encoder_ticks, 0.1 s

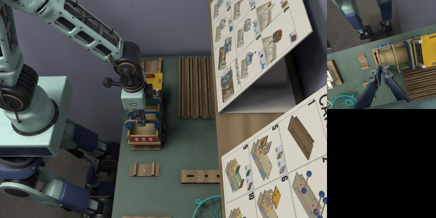R joints 0 10 2 133 -1 37 3, 363 8 144, 0 0 -100, 0 100 0, 5. Torso joints 344. Base. Camera 515 -562 1024, -8 57 -82, 100 3 -7
2053,2157,2071,3564,2038,2470,2077,5,344,0,0,2048

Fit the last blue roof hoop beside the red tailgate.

2047,2167,2070,3562,2029,2466,2089,5,344,0,0,2048
